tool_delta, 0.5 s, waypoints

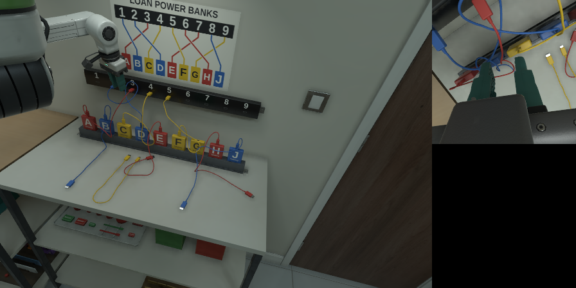R -341 404 903, 5 96 26, 85 10 -52, 27. Base. Camera 1549, 7 58 81, 99 -13 0

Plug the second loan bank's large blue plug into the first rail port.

R412522498487486581500 B500500500
